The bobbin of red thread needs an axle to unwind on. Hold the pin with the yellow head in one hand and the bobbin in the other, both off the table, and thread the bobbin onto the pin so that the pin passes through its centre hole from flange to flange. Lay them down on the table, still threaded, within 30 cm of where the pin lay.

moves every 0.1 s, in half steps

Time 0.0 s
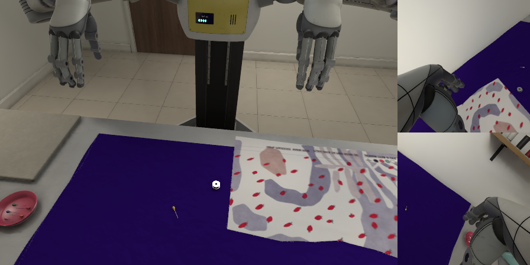C542 R439569380500600500486500401104t509490633i525612635m507613635r489613631e381557457 L554566374500600500514500599104t509510633i525388635m506387635r489387631e639547424

R500498502 L500498502
Ri499500500m500498500
Ri497500500m499479498r500489501
Ri494500500m498453484r499455493
Ri493500499m500443458r499438468
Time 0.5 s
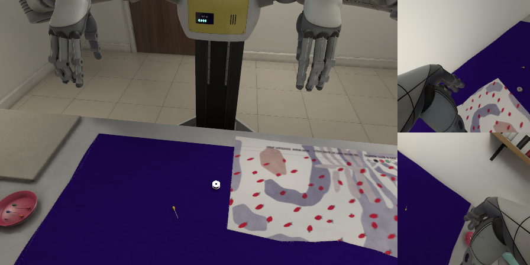C542 R439569380500600500486500401093t509490633i521612635m505586631r488593632e381557457 L554566374500600500514500599104t509510633i525388635m506387635r489387631e638547424

Rm501461455r500450443
Rm502485470r500479452
Rm501497489r501496480
Rm500499494r501500494
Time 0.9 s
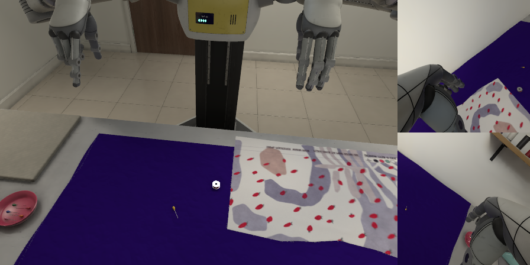C542 R439569380500600500486500401074t509490633i517612634m507547585r488543575e381557457 L554566374500600500514500599104t509510633i525388635m506387635r489387631e638547424

Rm500500495r501500497
hold
hold
hold
Li499500500m500507500r500502500
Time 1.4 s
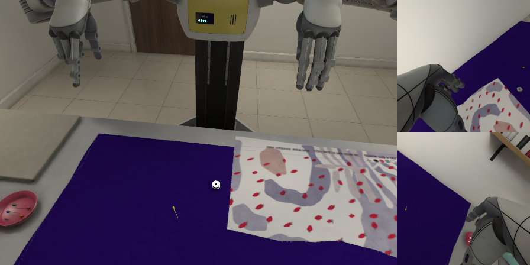C542 R439569380500600500486500401074t509490633i517612634m507547580r489543572e381557457 L554566374500600500514500599104t509510633i525388635m506388635r489387631e638547424

Li496500500m499528494r499521500
Li493500500m499553474r499555485
Li493500500m500553452r500561458
Lm501530459r501540445
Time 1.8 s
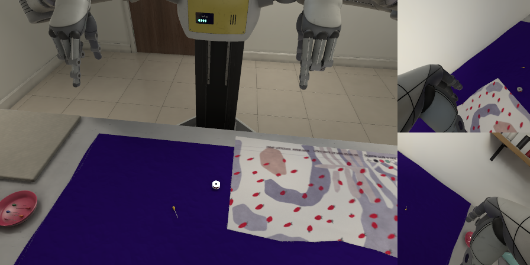C542 R439569380500600500486500401074t509490633i517612634m507547580r489543572e381557457 L554566374500600500514500599078t509510633i518388635m505444606r488444612e638547424

Lm501509479r502513460
Lm501502492
Lm500501494r500500495
hold
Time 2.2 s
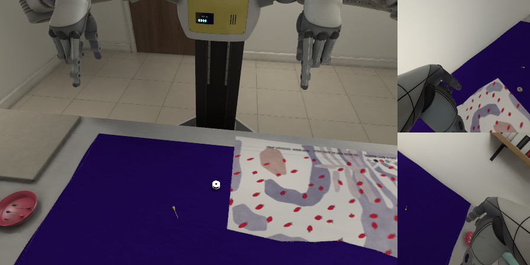C542 R439569380500600500486500401074t509490633i517612634m507547580r489543572e381557457 L554566374500600500514500599073t509510633i516388634m507453581r489457572e638547424

Lr500500499
Rt500502501i499498501 Lt500498501i500502501
R506504498500504500500t501506501i500491502 L500504502500504500500t501494501i500509502
R514514490500510500500t501509500i500487501 L498512500500512500500t501491500i500512501
R524526480498514500500t501510500i500487500 L496520496498522502500t502491500i500512500
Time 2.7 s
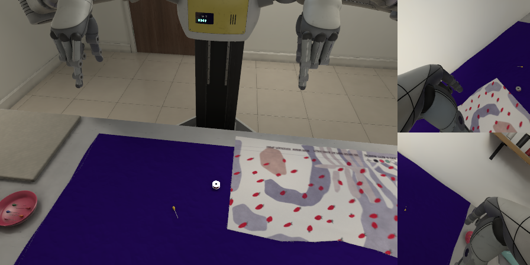C542 R440570379500600500483500401064t509495634i516602636m507547580r489543572e382557456 L554568374500600500518500598064t509505634i516397636m506453580r489457571e639548425

R530534472498520502500i500490498 L496528494498528502500i500509498
R536540468498524502500i500491495 L494534494498532502500i500509495
R540544466498526502500t500502499i500491492e542506454 L492538492500536502500t501497499i500510492
R542546466498528502500t501505499i500491490e540494456 L492540492500538502500t501494499i500510490
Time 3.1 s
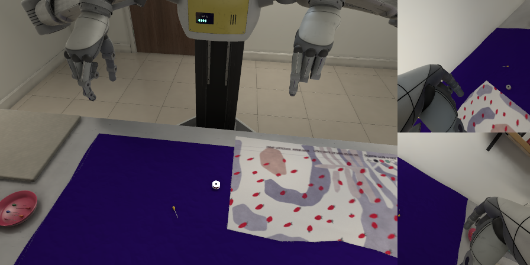C542 R446577373500600500470500405050t511502634i516590632m507547580r489543572e390561447 L553574372499600500536501593051t511498634i517410632m506453580r489457571e642553427

R540546466498528502500t502509496i501491494e546500454 L492540494498538502500t502491496i500509493
R540548466498528500500t502510492i501491497e550502454 L492540494498538502500t502490493i500509497
R540546464498528500500t503510490i501490499e552502456 L490536492498538502500t502490491i500504500
R538550466498528502500t502509493i501490500e554498456 L490540492500538502500t502491492i500504500
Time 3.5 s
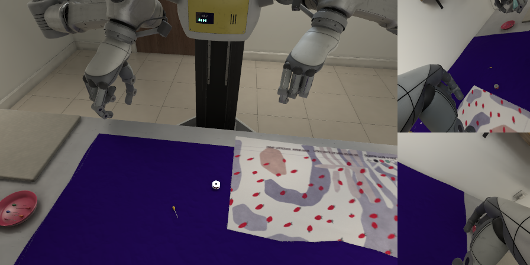C542 R456589364499600499448499415030t514516626i517576623m507547580r489543572e400560438 L551583370499600499564501577030t513485627i517423624m506453580r489457571e644559429

R538550466498528502500t502509496i500495500e556498458 L490540492500538502500t502491496i500503500
R538548464498528500500t501508499i500495500e558494460 L492538492498538502500t501492498
R538548466498528500500t501507500e560492462 L492538492498538504500t500498501i500501500
R538548468496528502500t501506500e568510462 L490538494500538502500t499498501i501509497m500500499r500500499
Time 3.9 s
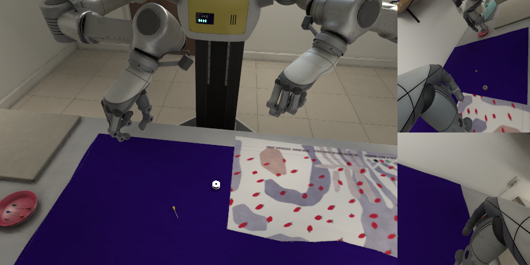C542 R464600356498600499432498427016t516526623i518569624m507547580r489543572e412559430 L549592367497600499582503557020t515476623i517425624m506453580r489457571e643563429

R538550466496528502500t501505500e572524466 L490538494500538502500t499505500i500501500m500500501r500499500
R536552466498526500500t501505500i500499500 L490538492498536502500t500501499m500500501r500500501
R534552468498528500500t501505500 L490540492498536502500t501497499r500500501
R534554470498528502500t500504499i501495499m500500499r500500499 L490538492498538502500t501489498i501507498m500500499r500500499
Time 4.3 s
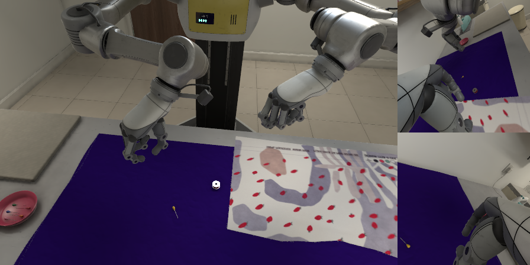C542 R472611348497600499418497443009t517532622i518568624m507547580r489543572e427564423 L547601365496600500595504532021t515477622i517426624m506453580r489457572e640568427

R534556470498528502500t501509497i502489496m500500497r500500497 L490538492500538500500t502482495i503516493m500500496r500500497
R532556470496526500500t500501500i500501500m500500501r500501500 L490538492500538500500t500499500i500498500m500499500r500501500
R530556472496528500500i499504501m500500502r500500501 L488538494498538500500t499506502r500500501
R528556476498526502500 L490534494498536502500m500500502
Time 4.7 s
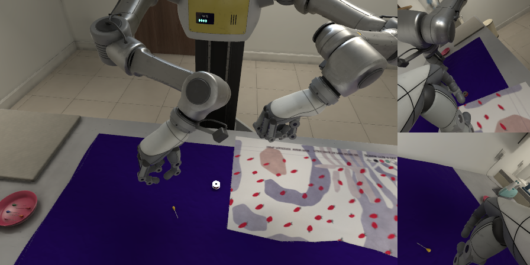C542 R479623342496600499408495460004t517536622i519565623m507547580r489544571e445571420 L545609363495600501600505505013t516470621i518429623m507453579r489457571e634573423

R526552480498522502500 L492532494498532502500
R518548484498514500500 L492530494500526500500
R512542490 L490528494500520498500
R504534496e532512502 L490524494500512498500
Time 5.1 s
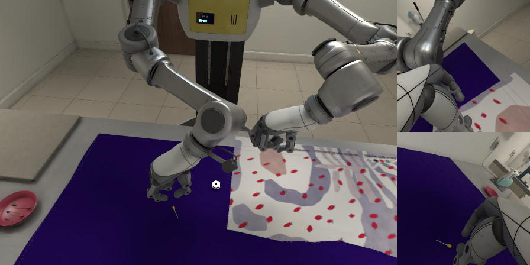C542 R484633337495600499404495471006t517535622i518566623m507547581r489543571e461575420 L544616362494600501599506485017t516473622i518426623m507453580r489456571e628576419

R502524500 L492524496
R500512502 L496518500
L498508500498500500500
hold
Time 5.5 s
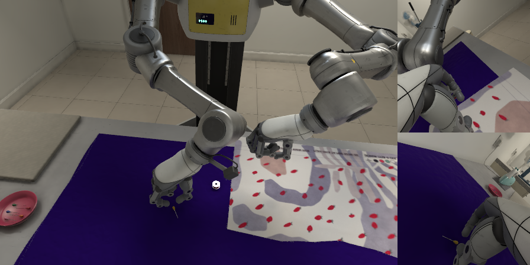C542 R484637337495600499405495471006t517535622i518566623m507547581r489543571e462576420 L543620361495600501598505483017t516473622i518426623m507453580r489456571e626578419

hold
hold
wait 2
R498496506 L498494504
hold
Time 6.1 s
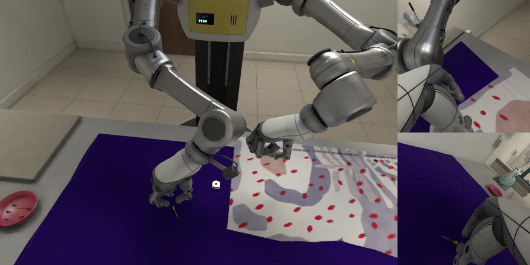C542 R484637337495600499405495471006t517535622i518566623m507547581r489543571e462576420 L543620361495600501598505483017t516473622i518426623m507453580r489456571e626578419

L498496504
R498498504
hold
hold
R500502502
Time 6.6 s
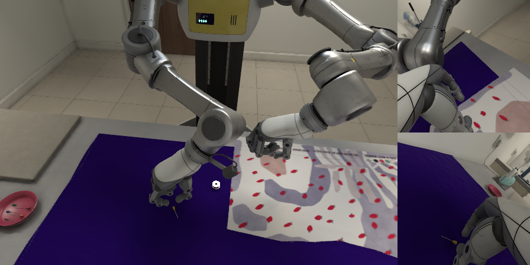C542 R484637337495600499405495471006t517535622i518566623m507547581r489543571e461576420 L543620361495600501598505483017t516473622i518426623m507453580r489456571e626578419

R500504502
R500506500498502500500
R498506500
R498506500
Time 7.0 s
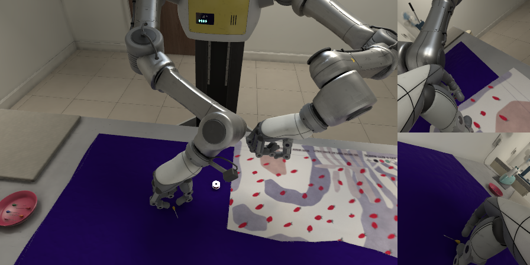C542 R484639337495600498404494472006t517535622i518566623m507547581r489543571e463577420 L543620361495600501598505483017t516473622i518426623m507453580r489456571e626578419

R500506502
R500506502
R498506504
R498504504
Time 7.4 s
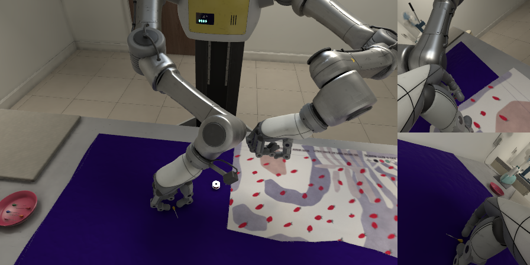C542 R484640336495600498404494472006t517535622i518566623m507547581r489543571e464578420 L543620361495600501598505483017t516473622i518426623m507453580r489456571e626578419

R498504504
R498504504
R498498504
hold
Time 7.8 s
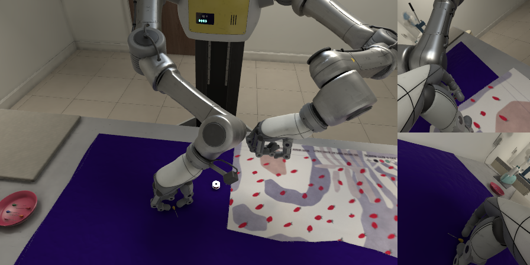C542 R485640336495600498404495472005t517535622i518566623m507547581r489543571e465578421 L543620361495600501598505483017t516473622i518426623m507453580r489456571e626578419

hold
Rt500499501
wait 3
R498498504
R498496504
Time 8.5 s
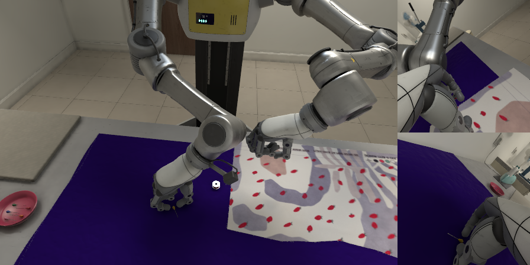C542 R484640336495600498404495472006t517535622i518566623m507547581r489543571e464578421 L543620361495600501598505483017t516473622i518426623m507453580r489456571e626578419

hold
R498496504
hold
hold
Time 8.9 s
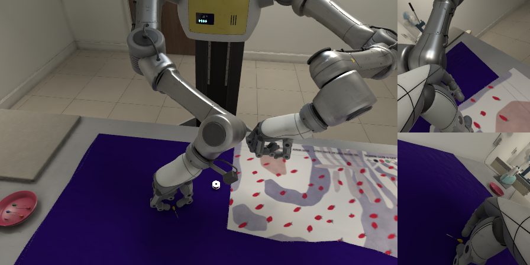C542 R484640336495600498404494472006t517534623i518566623m507547581r489543571e464578420 L543620361495600501598505483017t516473622i518426623m507453580r489456571e626578419

Rt500503500i500499501
Rt501506500i500496501
Ri500495500
Rt501506500i501494500
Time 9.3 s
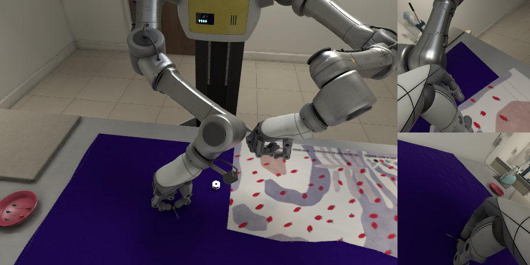C542 R484640336495600498404494472000t518540623i519562624m507546580r489543571e464578420 L543620361495600501598505483017t516473622i518426623m507453580r489456571e626578419

Rt501506500i501494500
Rt501506500i501494500
Rt500503499i500498499m500501500
Rt501505497i501495497m500501498r500500498
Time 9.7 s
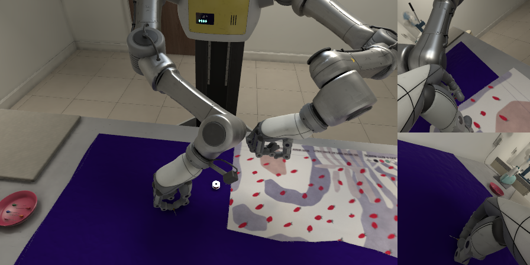C542 R484640336495600498404494472000t519544623i519558624m507547580r489543571e464578420 L543620361495600501598505483017t516473622i518426623m507453580r489456571e626578419

Rt501506497m500500496r500500497
Rr500500497
Rm500500497r500500497
Rm500500497r500500497
